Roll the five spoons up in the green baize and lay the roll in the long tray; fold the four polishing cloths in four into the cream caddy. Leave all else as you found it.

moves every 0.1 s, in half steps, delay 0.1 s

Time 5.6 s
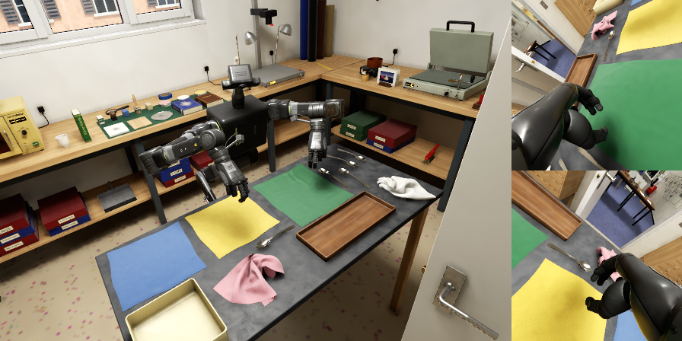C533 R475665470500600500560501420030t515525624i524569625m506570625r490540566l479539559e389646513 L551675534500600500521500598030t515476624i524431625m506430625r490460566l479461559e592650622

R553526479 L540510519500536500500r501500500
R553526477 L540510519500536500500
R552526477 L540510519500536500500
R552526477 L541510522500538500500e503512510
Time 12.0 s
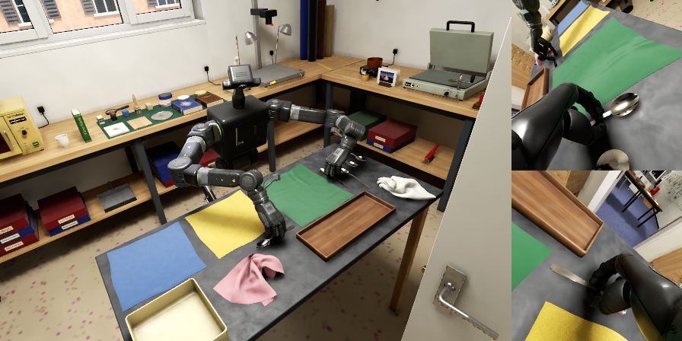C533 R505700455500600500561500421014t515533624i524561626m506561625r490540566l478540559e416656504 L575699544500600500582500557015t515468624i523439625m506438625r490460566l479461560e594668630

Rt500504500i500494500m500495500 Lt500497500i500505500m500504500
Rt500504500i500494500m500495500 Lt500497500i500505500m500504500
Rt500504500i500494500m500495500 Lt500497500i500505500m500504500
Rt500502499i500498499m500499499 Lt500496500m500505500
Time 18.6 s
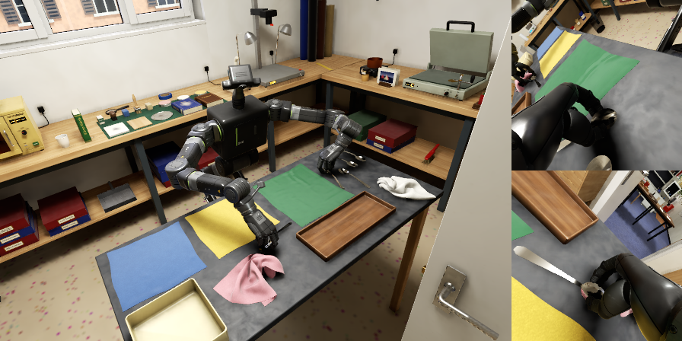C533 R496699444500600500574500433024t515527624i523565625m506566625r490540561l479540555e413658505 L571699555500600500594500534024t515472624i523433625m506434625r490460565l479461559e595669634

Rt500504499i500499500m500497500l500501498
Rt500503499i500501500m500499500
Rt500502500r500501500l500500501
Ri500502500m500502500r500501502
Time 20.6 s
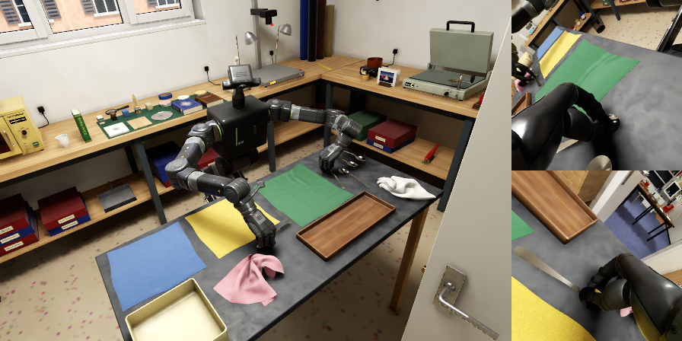C533 R496699444500600500574500433001t515537625i524552626m506554626r490540566l479539559e413658505 L571699555500600500594500534003t515464625i523444625m506447626r490460566l478461559e595669634

Rt501509497i499495499m500497498r500500499l500500499 Lt500494500i500505500m500500499
Rt501515494i498491497m500494496r500500497l500500497 Lt500496499i500501500m500503499
Rt502518493i497490496m499492496 Lt501490496i499503498m500507497r500500499l501500499
Rr500500497 Lt501484493i498506496m499510495r500500497l501500497
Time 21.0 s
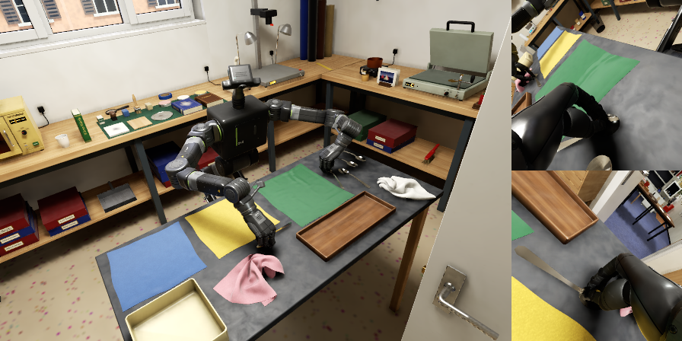C533 R496699444500600500574500433000t515539624i524551626m507553625r491540565l479539558e414658505 L571699555500600500594500534001t515463626i524446626m506447626r490460566l478461559e595669634

Rt502517493i497491496m499492496r500500497l501501498 Lt502481492i498508496m499511494
Rl501501498 Lm499510495r500500497
Rt503517494r500500497l500501498 Li499506498r500500497l500500498
Rr500500497l500500498 Lt501483494l500500498
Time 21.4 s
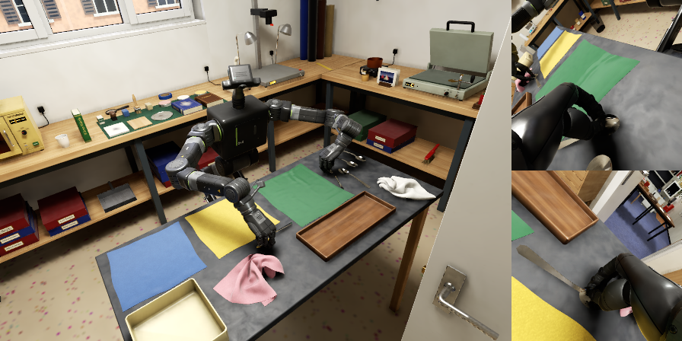C533 R496699444500600500574500433000t514539624i523551625m506552625r491540561l479540555e414658505 L571699555501600500594500534000t515461624i523447624m507448625r491460562l479461556e595669634

Lr500500497l500499498
Rr499501497l500500498
Lr499500497l500499498
hold
R499498502i498490496r500501499l500501499 L499500502
R499496502 L499498502m498510495r500499499l500499498
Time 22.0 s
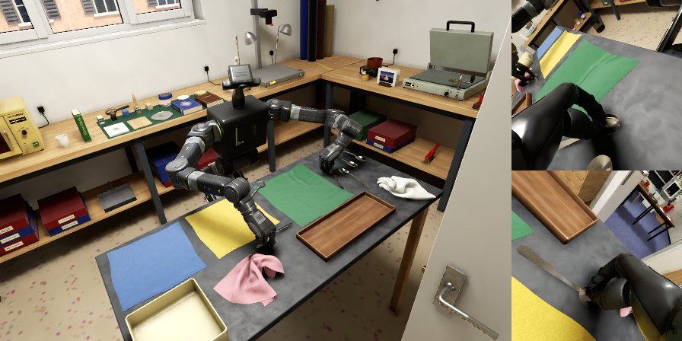C533 R496699444500600500574500433000t514539624i523551625m506552625r490541557l479541552e414658505 L571699555501600500594500534000t516461624i523447625m507448625r490460558l478459553e595669634

R499492502 L499494502
R499488502r500501499 L499490502
R499484502 L497486501i499505498r500499499
R499482502 L497484501
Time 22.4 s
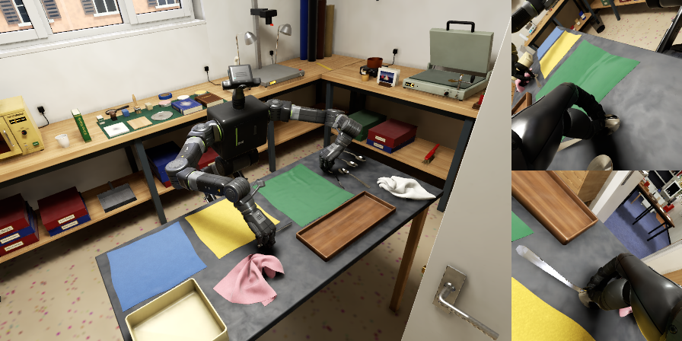C533 R496698444500600500574500433000t515539624i524550625m506552624r490542557l478542551e414658505 L571698555500600500594500534000t516460624i523447624m506449625r490459557l478458551e595669634

R499480502 L499480502
R499478502m500494497r500501499l500500499 L499478502r500498499
R499476502 L499476502
R499476502 L499478504
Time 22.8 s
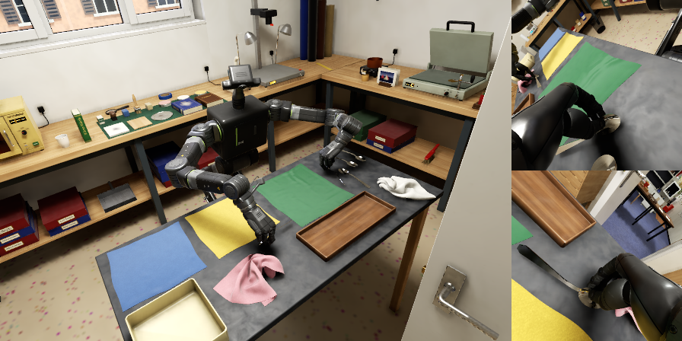C533 R496695444500600500574500433000t515539624i524550625m506552624r490542556l478542551e414657505 L571695555500600500594500534000t516460624i524447624m506449625r490458556l478458551e595668633

R499480502 L499482502
R499484504 L499486502
hold
R499494502 L499494502
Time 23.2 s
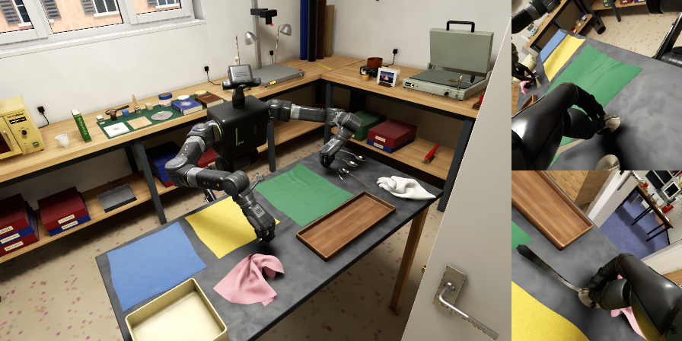C533 R496691444500600500574500433000t515539624i524550625m507552624r490543555l478542550e414656505 L571692555500600500594500534000t516460624i524447624m506449625r490457556l478458551e595666633

hold
hold
hold
L497496501500496500500
Rt504518493m499495498 L492492499500492500500t499484493
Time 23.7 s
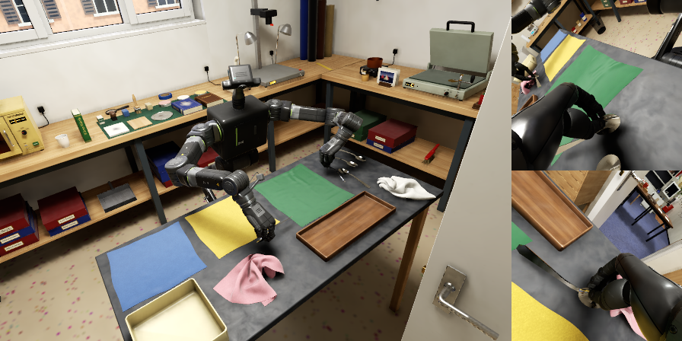C533 R496691444500600500574500433000t515539624i524550625m507552624r490543555l478542550e414655505 L571691555500600500594500534000t516460624i524447624m506449625r490457556l478458551e595666633

L486488497500484500500
L479484492500476500500
L472480489500468500500
L467480485500464500500
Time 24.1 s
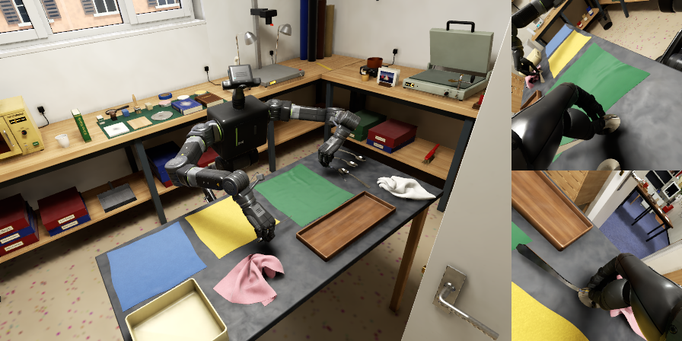C533 R496691444500600500574500433000t515539624i524550625m506552625r490543555l478542550e414655505 L568689553500600500589500545000t516460624i523448624m506450625r490457556l478458551e595665634

L465484485501462498500
L463490484501462496500e502484501
L462494481503464497500
L461498479504464495500
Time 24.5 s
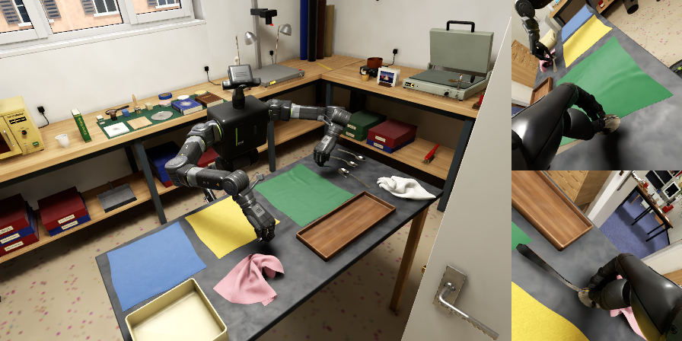C533 R496691444500600500574500433000t515539624i524550625m506552625r490543555l478542550e414656505 L561687550502600502575498566000t516460624i523448624m506450625r490457556l478458551e595663634

L459500478504462495500
L461502479506462496500
L461502479506462496500
L461500479506464496500
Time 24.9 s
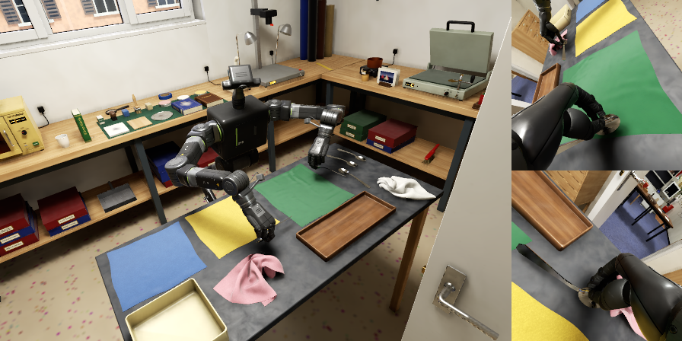C533 R496691444500600500574500433000t515539624i524550625m506552625r490543555l478542550e414656505 L555687546503600506558493581000t516460624i523448624m506450625r490457556l478458551e595661631

L461500479506464496500
L463500480508462497500
L461502479508462497500
L461502479508462497500e480476452
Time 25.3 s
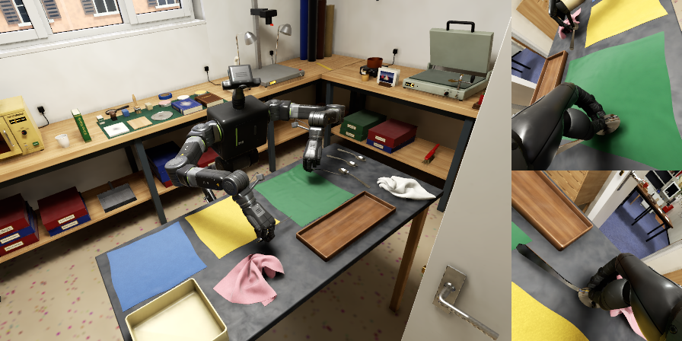C533 R496691444500600500574500433000t515539624i524550625m506552625r490543555l478542550e414656505 L547688542504599511536488593000t516460624i523448624m506450625r490457556l478458551e592658623

L461502479507462498500
L463500480509462499500
L463502480509464499500
L464502478509464499500t498484494i499504499
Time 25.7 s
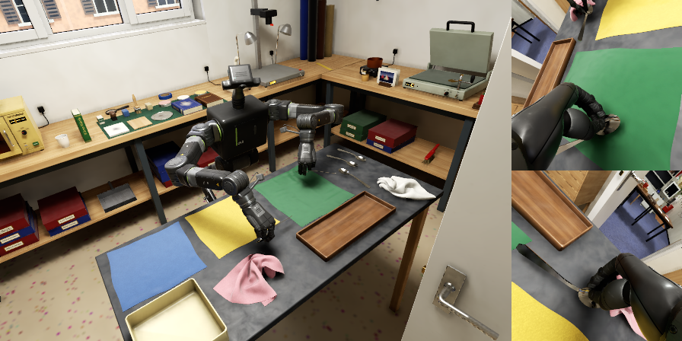C533 R496691444500600500574500433000t515539624i524550625m506552625r490543555l478542550e414655505 L538689537501598519508481598000t516460624i523448624m506450625r490457556l478458551e587653611

L465502480506464500500
L465502480506462500500
L465500480508462501500
L463500480508464501500
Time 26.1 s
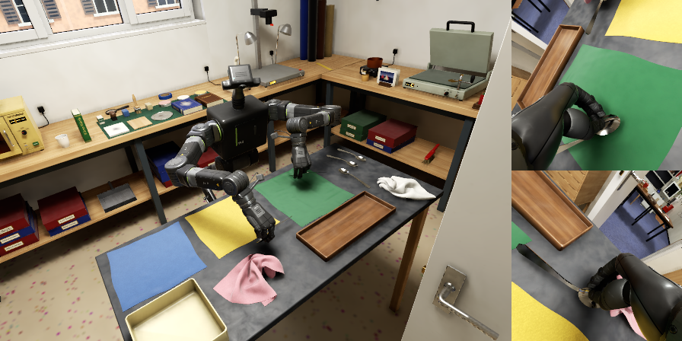C533 R496691444500600500574500433000t515539624i524550625m506552625r490543555l478542550e414655505 L532689533496597523486476596000t515460624i523448625m506450625r490457556l478458551e582651604

L463502480507464503500e463486456
L465502480507464503500
L467502481507464503500
L468502484506466502500
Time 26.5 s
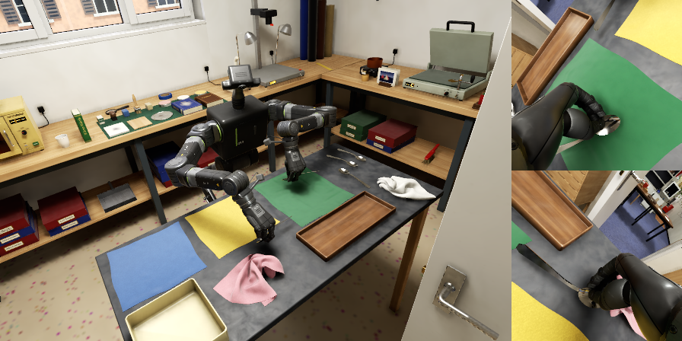C533 R496691444500600500574500433000t515539624i524550625m506552625r490543555l478542550e414655505 L524690529488596527463471588000t515460624i523448625m506450625r490457556l478458551e575649595

Ri496490496 L473506486505472504500
L480512490503478503500
L487518495502486501500
L492522499500492500500
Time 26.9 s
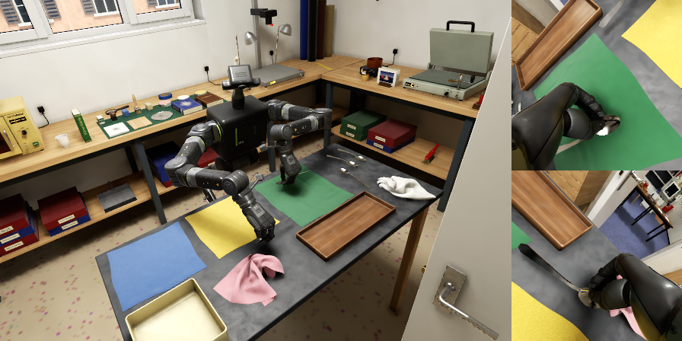C533 R496691444500600500574500433000t515539624i523551626m506552625r490543555l478542550e414655505 L518692525480594528446466577000t515460624i523448625m506450625r490457556l478458551e568649589

L497522501
L499522502
L501516503
L501508503
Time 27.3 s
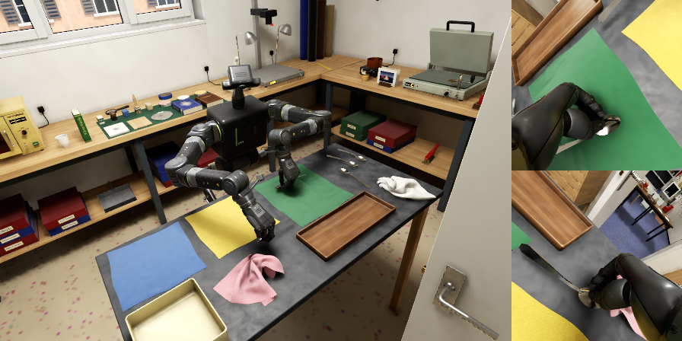C533 R496691444500600500574500433000t515539624i523551626m506552625r490543555l478542550e414655505 L517697525480594527445466576000t515460624i523448625m506450625r490457556l478458551e568652588

L501502503
hold
hold
hold
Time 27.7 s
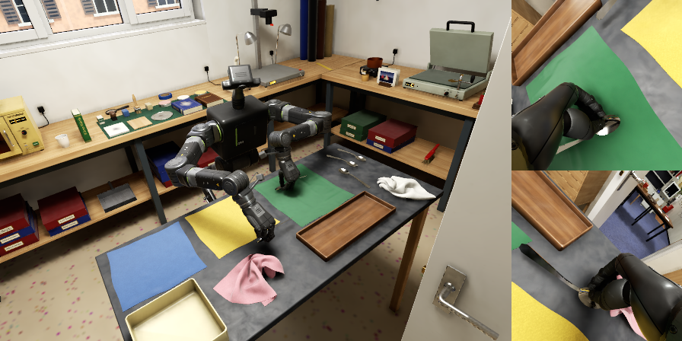C533 R496691444500600500574500433000t515539624i523551626m506552625r490543555l478542550e414655505 L517698525480594527445466576000t515460624i523448625m506450625r490457556l478458551e568652589

hold
hold
L502498505
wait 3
Lt498488496i499503499m499507497
Lt499496499i500501500m500502499
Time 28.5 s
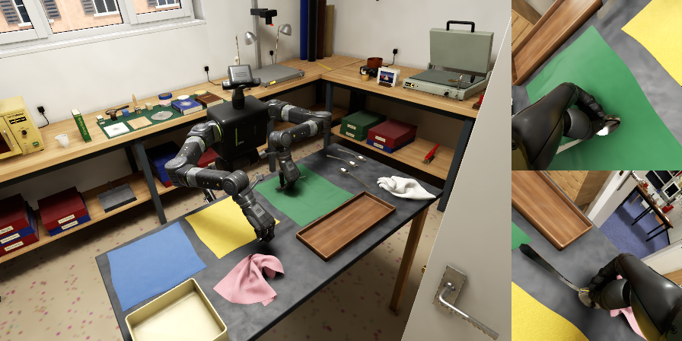C533 R496691444500600500574500433000t515539624i523551626m506552625r490543555l478542550e414655505 L518698525480594527445466576000t515460624i523448625m506450625r490457556l478458551e568652589

Lt500501500i500499500m500499500
Lt500501500i500499500
Lt500502500i500498500m500498500
Li500497500m500498500
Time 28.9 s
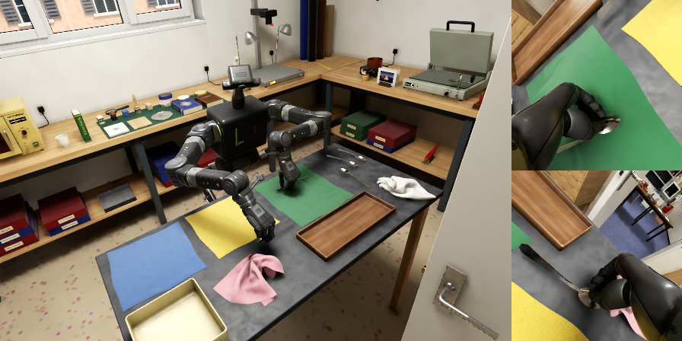C533 R496691444500600500574500433000t515539624i523551626m506552625r490543555l478542550e414655505 L518698525480594527445466576001t515463625i523446625m506448625r490457556l478458551e568652589

Lt500505500i500494500m500492500r500501501l500501501
Lt500510500i500488500m500487500r500501502
Lt500515500i500484501m500483500r500502506l501502505
Lt500518499i500482500m500481500r500501504l501501504
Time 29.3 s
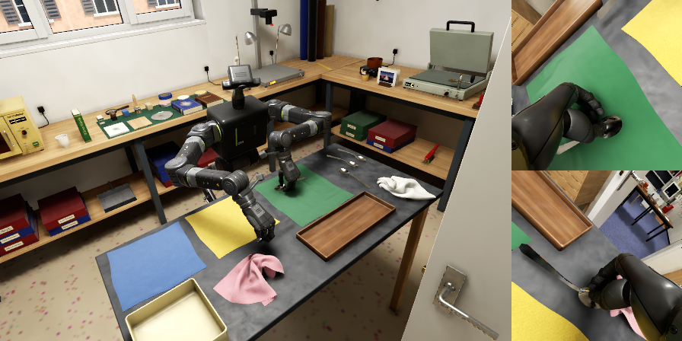C533 R496691444500600500574500433000t515539624i523551626m506552625r490543555l478542550e414655505 L518698525480594527445466576016t515469625i523438625m506438625r490458557l478459552e568652589

Lt500514500i500486500m500485500
Lr500502503l501501503
Li500495500r500502504
Rm500496498 Lt500501500i500496500l500501503
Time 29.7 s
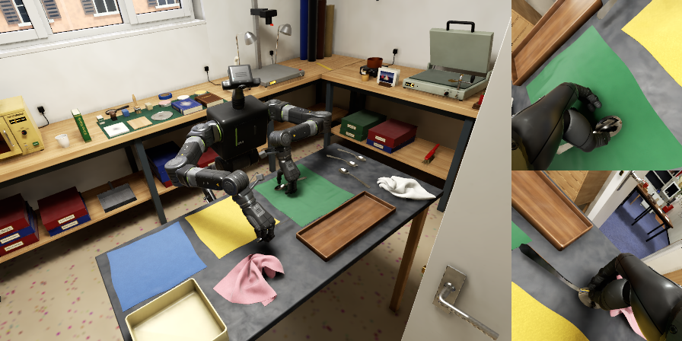C533 R496691444500600500574500433000t515539624i523551626m506552625r490543555l478542550e414655505 L518698525480594527445466576048t515485625i523423625m506422625r490460562l479461557e568652589

Li501496500
Lm500499500r500499501
Li501496501r500499501l500499501
Lm500499500
hold
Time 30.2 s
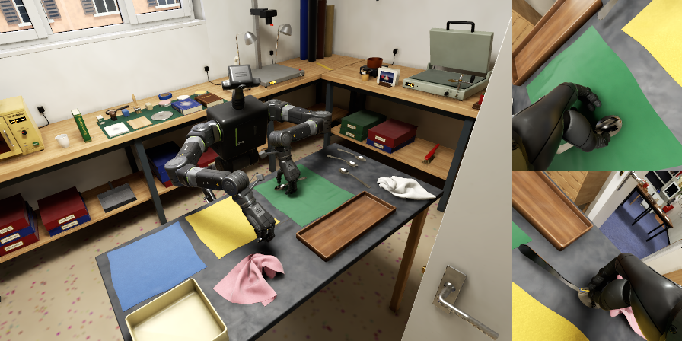C533 R496691444500600500574500433000t515539624i523551626m506552625r490543555l478542550e414655505 L518698525480594527444466576049t515486625i524422625m506420625r490460566l479461559e568652589

L499500502502500501500
Li500496500
R500496506 L501498503
R499494508 L501496503i500495500
R499490515501502503500 L501492503498500499500
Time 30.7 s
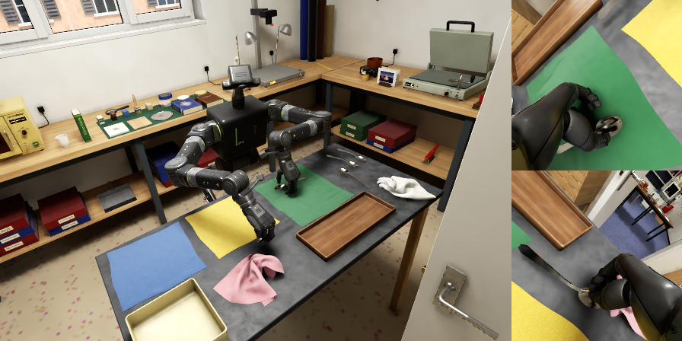C533 R496691444500600500574500433000t515539624i523551626m506552625r490543555l478542550e414655505 L518697525480594528445466576050t515486625i524421625m506420625r490460566l479461559e568652589

R499486519503502503500 L501488503
R499484525503502503500 L501484503496500499500i501500500
R496482526503502503500 L502482501496500499500i500503500
R497484531504504506500 L504482501497502497500
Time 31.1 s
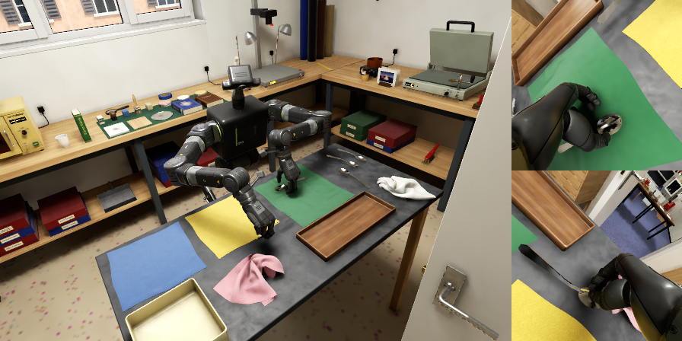C533 R496689448499600502573502432000t515539624i523551626m506552625r490543555l478542550e413654505 L518696525480594526444467576052t515486625i524417626m506420625r490460566l479461559e568651589

R497486535504504506500 L509482504497504497500
R502490541505504504500 L513482505497506497500i500501500
R502492546503504503500 L517484506496510499500i500501500
R502494550503502503500 L519484507494512498500
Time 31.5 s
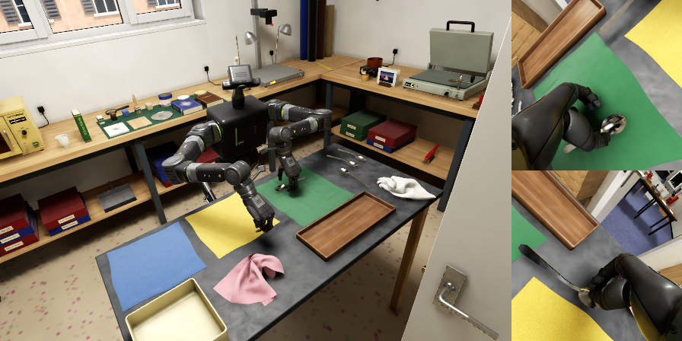C533 R495687454496600505571506430000t515539624i523551626m506552625r490543555l478542550e411653505 L520692525483595525446470579050t515486625i524420626m506420625r490460566l479461559e570649590

R502494552505502504500e490490503 L521484508494512498500e515488516
R502494550505504504500 L522484508496510499500
R502494550505504504500 L521484508496512499500
R502496550505504504500 L521486508497512497500
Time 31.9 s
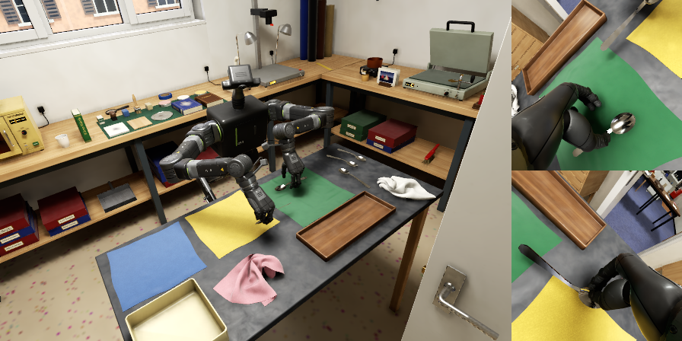C533 R496687463494600507570509429000t515539624i523551626m506552625r490543555l478542550e410651506 L523690525486596523451473583050t515486625i524421626m506420625r490460566l479461559e572647593

R504494551505504504500 L521484508495512496500
R502494550503504503500 L522484508494510498500
R502496552502504505500 L522484508494512498500
R504496551505504504500 L522484508496512499500
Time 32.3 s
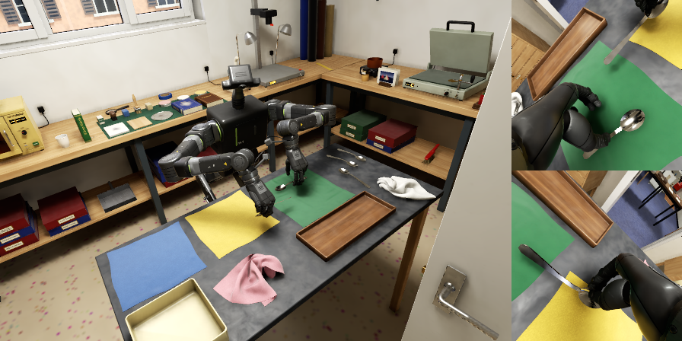C533 R496687472491599510567513427000t515539624i523551626m506552625r490543555l478542550e409651506 L528688526489597521458476587050t515486625i524421626m506420625r490460566l479461559e575647596

R506496552505502504500 L524486509496514499500
R510496548505502504500 L531490514496518499500
R512496547505502504500 L538494519494524498500
R515498544505504504500 L545496521494530498500
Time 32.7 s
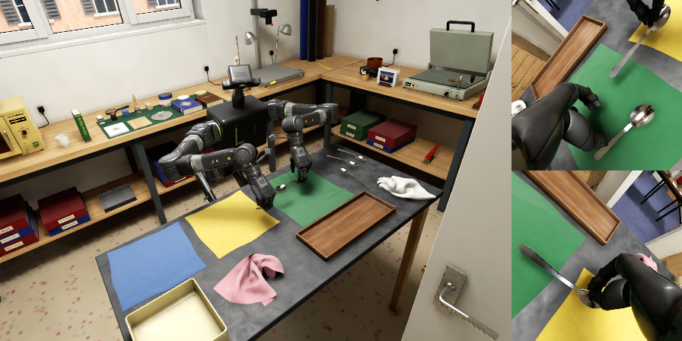C533 R497686483489599513565517426000t515539624i523551626m506552625r490543555l478542550e410650506 L534685528493598519468479593050t515486625i524421626m506420625r490460566l479461559e581648603

R519498541e522490498 L551498523494534500500
R519498539503502503500 L552500526494536500500
R519498539503502503500 L554500527494536500500
R519498541505502504500 L552500526494536500500
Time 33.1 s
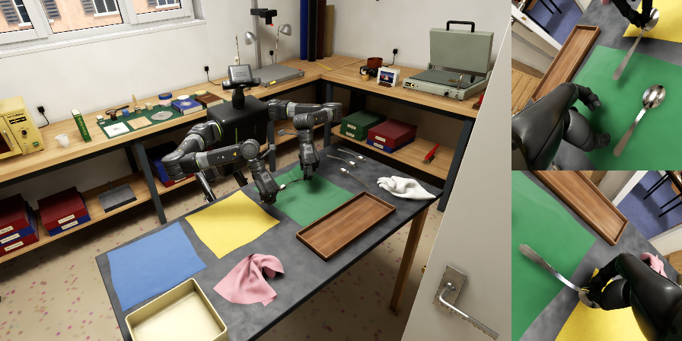C533 R500686490487598515563520425000t515539624i523551626m506552625r490543555l478542550e413649505 L543685532497599517487483598050t515486625i524421626m506420625r490460566l479461559e586650611

R521500542505502504500 L554500527494536500500
R521498540503502503500 L554500527494536500500
R521500540503502503500 L554502527496536500500e520514550
R519498539503502503500 L554500527495536502500
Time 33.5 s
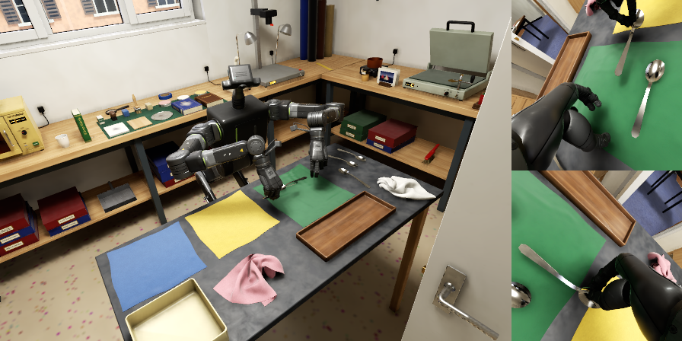C533 R505687499485597518562524425000t515539624i523551626m506552625r490543555l478542550e419648505 L555686537502599512515488598050t515486625i524421626m506420625r490460566l479461559e592655624

R519498541504502501500 L552500526495536502500
R519498541504502501500 L555500525495538502500
R519500539503502503500 L553500524493538502500
R519500539505502504500e533490502 L555502525495538502500
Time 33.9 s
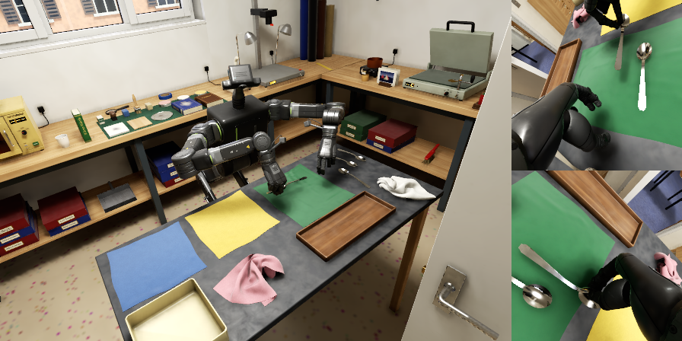C533 R508687505484597520560526425000t515539624i523551626m506552625r490543555l478542550e423647505 L564686541503600509536491593050t515486625i524421626m506420625r490460566l479461559e594658630

R519498539505502504500 L552502526495536502500
R517498539 L552500526495536502500
R517498539504504501500 L552500526495536502500
R519498539504504501500t503518494i498490496 L553500524495536502500
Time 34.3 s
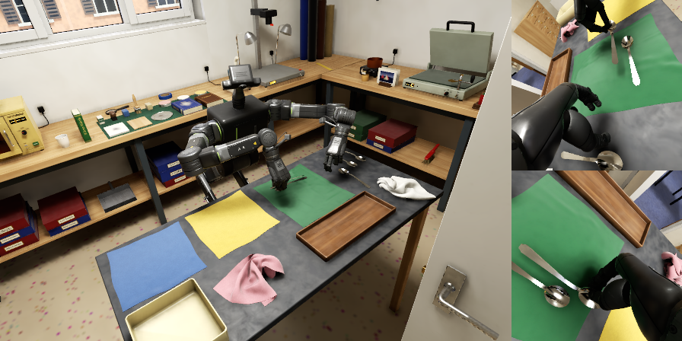C533 R512687513482595523558530424000t515539624i523551626m506552625r490543555l478542550e429646505 L575687545502600504558495581050t515486625i524421626m506420625r490460566l479461559e596661635

R517500539503502503500 L553500524497536503500
R516502536503502503500 L549504523497534503500
R513502533504502501500 L544506521497532503500e498498489
R510504523504502501500 L532512516499524502500
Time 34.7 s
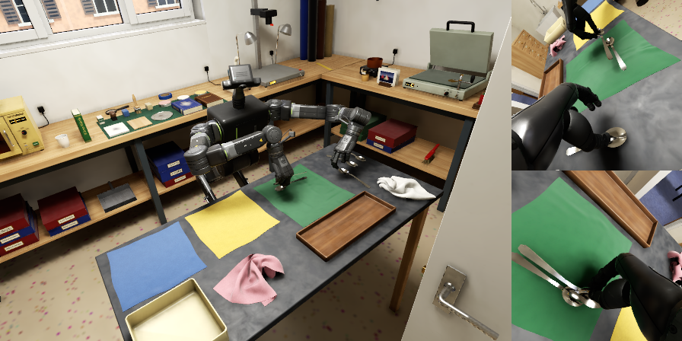C533 R516687521480595526556532424000t515540625i523551626m506552625r490543555l478542550e436645506 L586687550501600501576499565050t515486625i524421626m506420625r490460566l479461559e595662635

R506508517 L520518510500516500500
R503510510 L509524505
R500510504 L501524503
R497506501 L499516502
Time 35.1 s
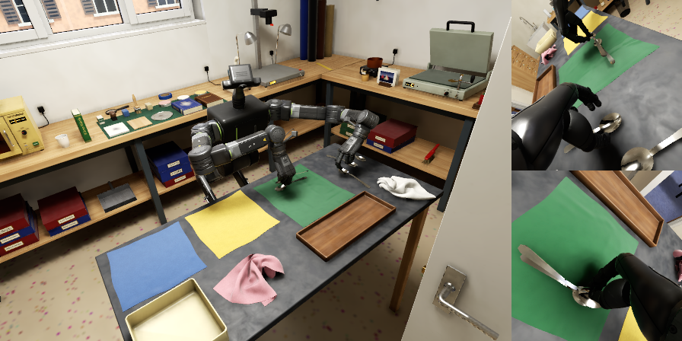C533 R518689524480594527555534424000t515540625i523551626m506552625r490543555l478542550e439646506 L591691552499600500584501555050t515486625i524421626m506420625r490460566l479461559e595663634

R497504501 L497510501
hold
R498500499 L496500499
hold
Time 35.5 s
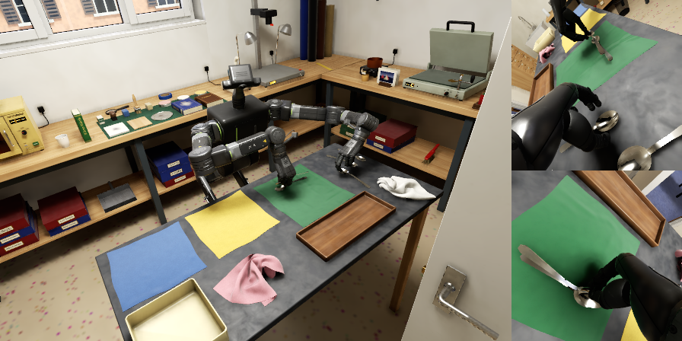C533 R518691524480594527556534424000t515540625i523551626m506552625r490543555l478542550e439647506 L591694552500600500584500555050t515486625i524421626m506420625r490460566l479461559e595665634

L497498501
hold
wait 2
R496498500 L494498498
hold
